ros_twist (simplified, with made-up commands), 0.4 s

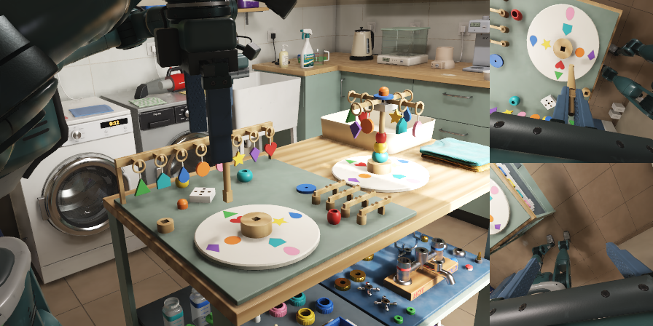R 339 -271 1237, 0 0 -100, 0 -100 0, 110. L 458 171 1149, -1 0 -100, -94 -35 1, 9. Base. Camera 252 -735 1372, 25 91 -34, 96 -28 -5

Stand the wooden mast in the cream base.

right_twist: {linear: {x: 0.000, y: 0.000, z: 0.000}, angular: {x: 0.00, y: 0.00, z: 0.00}}
right_gripper: {position: 0.110}
left_twist: {linear: {x: 0.113, y: -0.065, z: -0.057}, angular: {x: 0.01, y: 0.00, z: -0.02}}
left_gripper: {position: 0.000}
cmd_vel: {linear: {x: 0.000, y: 0.000}, angular: {z: 0.000}}
